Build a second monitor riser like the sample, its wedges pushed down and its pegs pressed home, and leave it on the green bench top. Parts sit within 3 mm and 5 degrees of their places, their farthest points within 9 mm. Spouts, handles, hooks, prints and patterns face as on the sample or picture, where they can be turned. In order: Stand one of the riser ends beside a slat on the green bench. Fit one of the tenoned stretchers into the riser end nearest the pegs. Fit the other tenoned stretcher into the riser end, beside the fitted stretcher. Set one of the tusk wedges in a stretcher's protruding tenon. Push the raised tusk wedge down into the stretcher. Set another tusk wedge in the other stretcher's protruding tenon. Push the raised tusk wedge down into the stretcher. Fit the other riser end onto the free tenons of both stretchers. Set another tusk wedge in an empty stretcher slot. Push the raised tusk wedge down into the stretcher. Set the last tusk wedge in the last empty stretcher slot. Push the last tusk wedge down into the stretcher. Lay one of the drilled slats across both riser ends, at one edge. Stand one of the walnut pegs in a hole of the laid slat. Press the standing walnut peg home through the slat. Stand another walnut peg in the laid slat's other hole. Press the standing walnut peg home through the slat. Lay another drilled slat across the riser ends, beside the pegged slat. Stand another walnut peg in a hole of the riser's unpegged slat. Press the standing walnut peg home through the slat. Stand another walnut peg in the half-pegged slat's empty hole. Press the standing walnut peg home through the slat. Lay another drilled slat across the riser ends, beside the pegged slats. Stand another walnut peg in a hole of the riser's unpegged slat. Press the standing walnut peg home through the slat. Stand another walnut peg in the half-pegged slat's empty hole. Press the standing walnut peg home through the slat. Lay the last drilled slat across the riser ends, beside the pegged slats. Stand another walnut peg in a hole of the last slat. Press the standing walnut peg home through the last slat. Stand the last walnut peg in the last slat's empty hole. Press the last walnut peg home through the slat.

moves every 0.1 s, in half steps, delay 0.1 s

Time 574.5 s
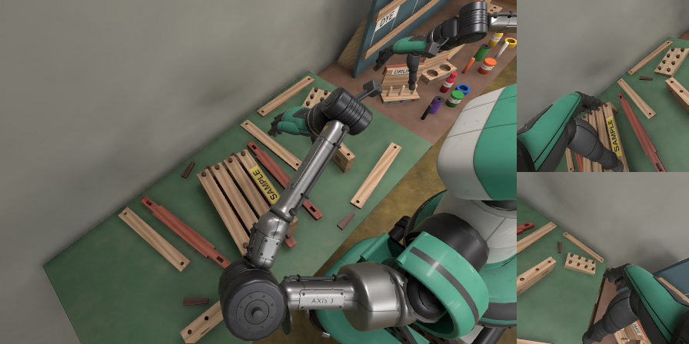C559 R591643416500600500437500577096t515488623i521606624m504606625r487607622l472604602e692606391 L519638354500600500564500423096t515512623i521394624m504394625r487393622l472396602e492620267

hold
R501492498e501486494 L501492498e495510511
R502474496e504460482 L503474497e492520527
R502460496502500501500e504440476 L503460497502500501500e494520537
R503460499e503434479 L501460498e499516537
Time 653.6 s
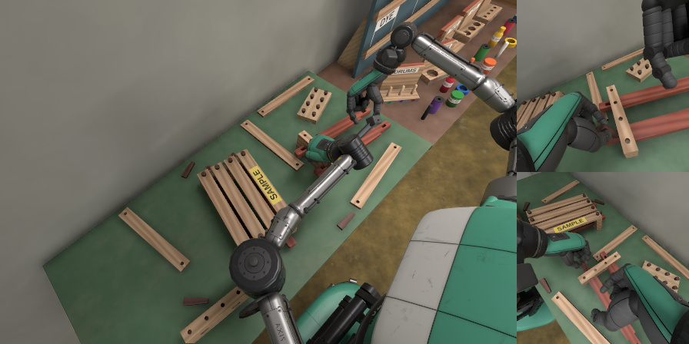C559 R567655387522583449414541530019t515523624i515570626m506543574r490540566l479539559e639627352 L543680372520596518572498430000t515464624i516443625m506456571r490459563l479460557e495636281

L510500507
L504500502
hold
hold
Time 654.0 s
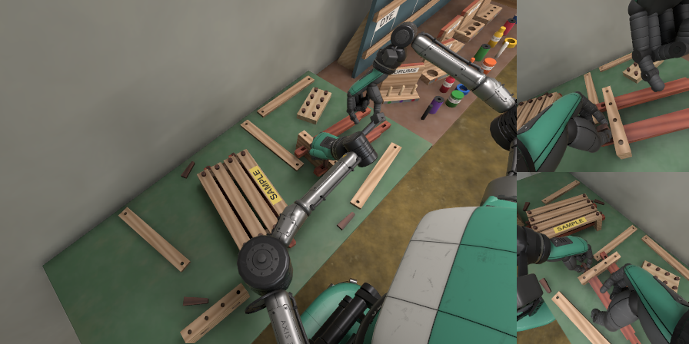C559 R568655387522583449414541530019t515523624i515570626m506543574r490540566l479539559e639627352 L545680374520596518572498430000t515464624i516443625m506456571r490459563l479460557e498637282

L499502502499504508500t501493498i501506498m500500499r500500499l500500499
L501506503499508513500t501489497i501510497m500500497r500500497l500500498
L502510501499508508500i501511496
L500512500t501489497m500500497r500500497l500500498
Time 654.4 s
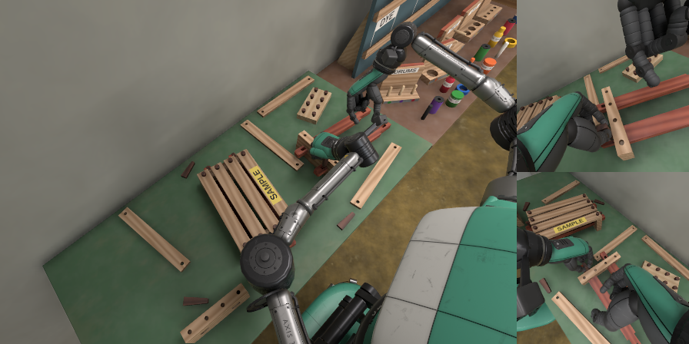C559 R568655387522583449414541530019t515523624i515570626m506543574r490540566l479539559e639627352 L545681374516597517569501428000t515463624i516443625m506456569r490459561l479460556e499636282

L498514499499500502500m500500497r500499497l500499498
L499512497m500500497l500499498
L499516497m500500497r500499497l500499498
L498516499
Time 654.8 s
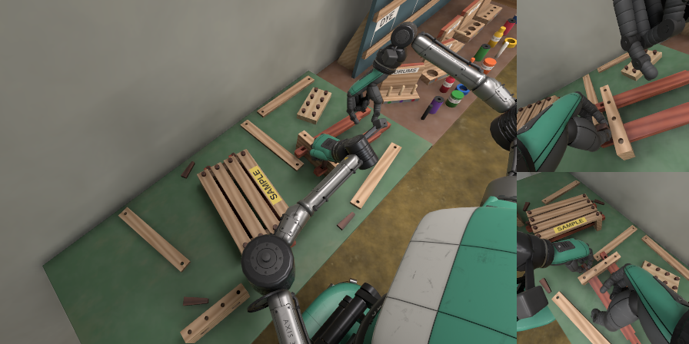C559 R568655387522583449414541530019t515523624i515570626m506543574r490540566l479539559e639627352 L545684374515598517569502427000t515463624i516444625m506456566r490459558l478459553e499637282

L498512499m500499497r500499498l500499498
hold
hold
hold
L500500500t501494498i501505498
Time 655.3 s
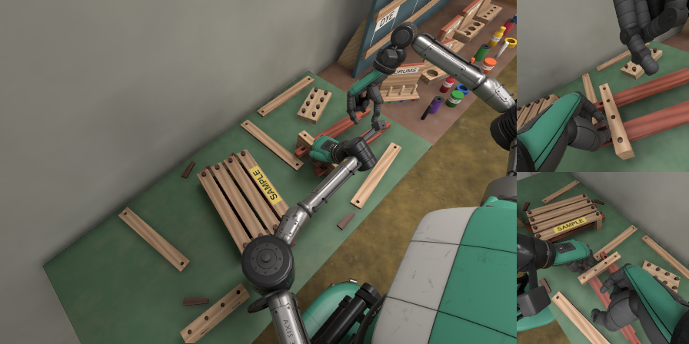C559 R568655387522583449414541530019t515523624i515570626m506543574r490540566l479539559e639627352 L545685374515598516569502427000t515463624i516444625m507455563r490458556l478458551e499638282

Lt501500500i500501500
Lt500501500i500499500
L498498499t500502500i500498500
L497492497
L498488495e494488499
L496486494
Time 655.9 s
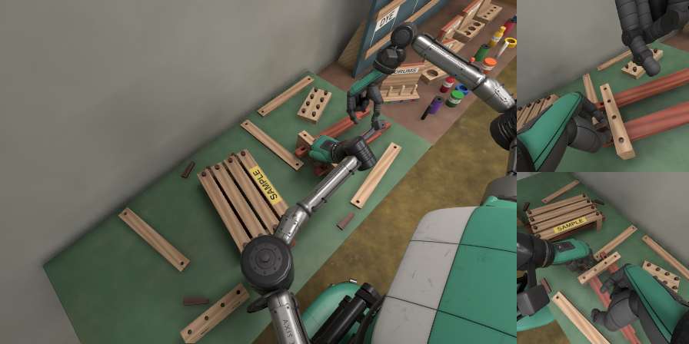C559 R568655387522583449414541530019t515523624i515570626m506543574r490540566l479539559e639627352 L545684374515598516569502427002t515466624i516441625m507455563r490458556l478458551e499638282

L495486496
L497490497t500501500m500500502r500501502l500501501
hold
Lm500499503r500500503l501502502
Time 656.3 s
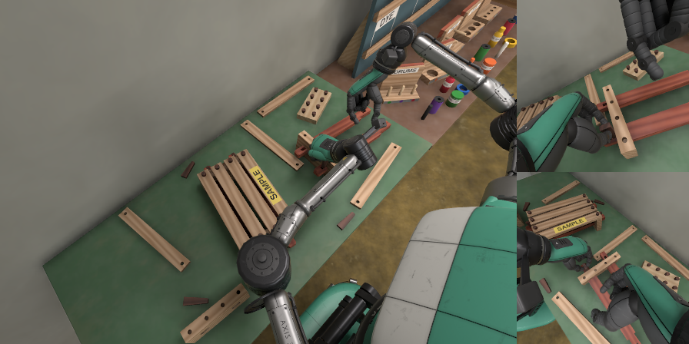C559 R567655387522583449414541530019t515523624i515570626m506543574r490540566l479539559e639627353 L544682373515598516569502427003t515466624i516441625m507455563r490458557l478459552e497636282

Lm500501506r500500504l501502503
Lt501497500i500501501m500502510r500501508l501502507
Lt501495500i500503501
Lt500495500i500504500
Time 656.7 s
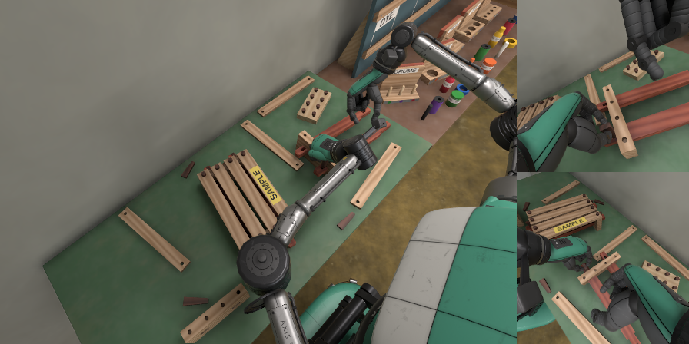C559 R568655387522583449414541530019t515523624i515570626m506543574r490540566l479539559e639627352 L544682373515598516569502427001t515465624i516441626m507457572r490459563l479461557e497636282

Lt500499500i500507500
Lt501492498i502510497m500500499
Lt502484494i503517493m500500497r500500497l500499498
Lt503475490i504522489l501500497
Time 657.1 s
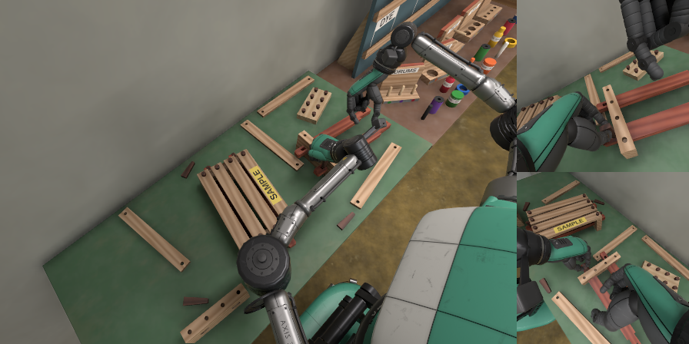C559 R568655387522583449414541530019t515523624i515570626m506543574r490540566l479539559e639627352 L544682373515598516569502427000t515465625i516444626m507457574r490459566l479461559e497636282

Lm500500497l501500497
Lt503476490i504523490m500500497r500500497l501499497
L500502500m500500497l501500498
L500506500m500500497r500500497l500500498
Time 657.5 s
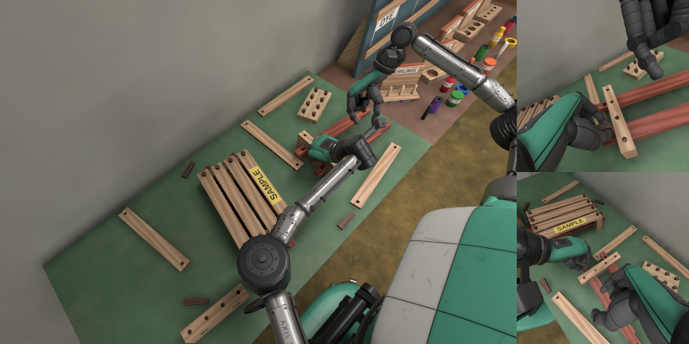C559 R567655387522583449414541530019t515523624i515570626m506543574r490540566l479539559e639627353 L544682373515598516569502427000t514462624i517444626m507457570r491459562l479460555e497636282

L500510500m500500497r499500497l500500498
L501512498
Lm500500497r500499497l500499498
hold
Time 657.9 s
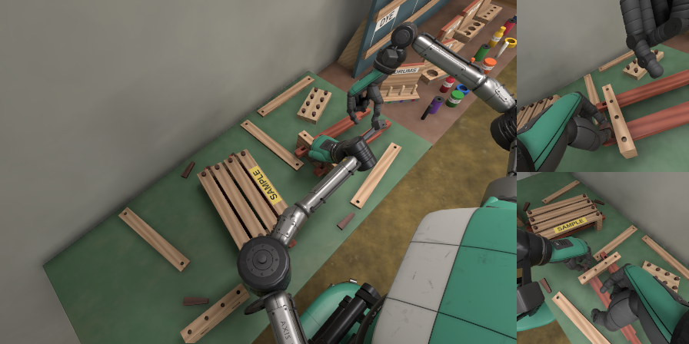C559 R568655387522583449414541530019t515523624i515570626m506543574r490540566l479539559e639627352 L544683373515597517569502427000t514462624i516444626m507456567r490460559l479460553e497636282

hold
L500504500t502488496i502512495
L500500500t501500500i500501500m500500501r500501501l500500501
L500500500t500501500i500499500
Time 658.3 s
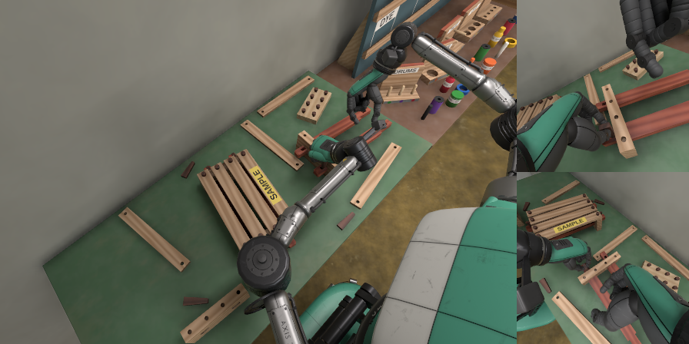C559 R568655387522583449414541530019t515523624i515570626m506543574r490540566l479539559e639627353 L544683373515597517569502427000t514462624i516444626m507456565r491459557l479460552e497636282

L500498500t500501500i500499500
L501488498t500502500i500498500
L501478498t500502500i500498500
L503474499t500505500i499495499m500500502r500500502l500501502
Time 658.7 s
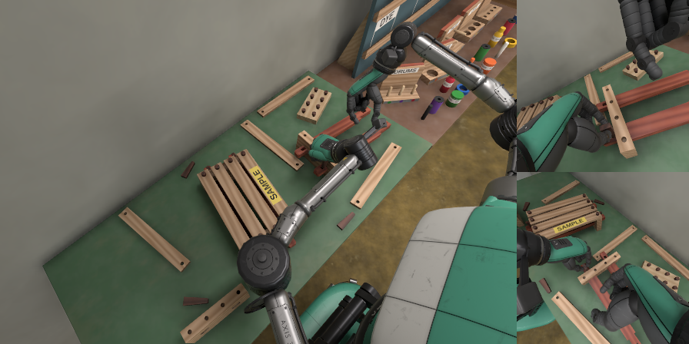C559 R567655387522583449414541530019t515523624i515570626m506543574r490540566l479539559e639627353 L544681373515598516569502427001t514465624i516441626m507456566r491460558l478460553e497636282

L503476499t501496500i500505499m499500509r499500508l500501507
L503482499t501494500i500507500
L500490500t501494500i501505500
Lt500495500i501506499
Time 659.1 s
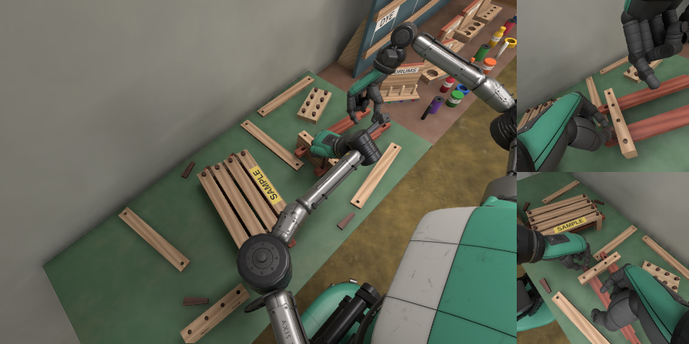C559 R568655387522583449414541530019t515523624i515570626m506543574r490540566l479539559e639627352 L545677373515598516569502427000t515462625i516444626m506457574r490460565l478461559e498634282

Lt500495500
Lt501493497i502509497m500500499l501500499
Lt503477490i505525489m501500497r500500497l501500498
Lt504472486i506529485l501500497
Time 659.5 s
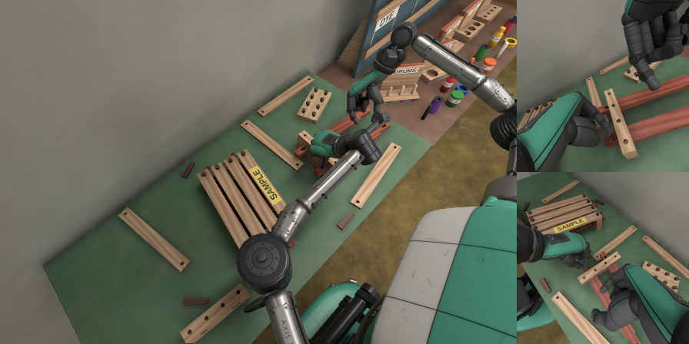C559 R567655387522583449414541530019t515523624i515570626m506543574r490540566l479539559e639627353 L545677373515598516569502427000t515459624i517448625m506456574r490460566l479461559e498634282

Lt502481492i503520491m500500497
Lt502491496i502510496m500500497r500500497l501499497
Lt502499499i501502500m500500497
Lt501499499m500500497r500500497l500500498
L500504500i501501499m500500497r500499497l500500498
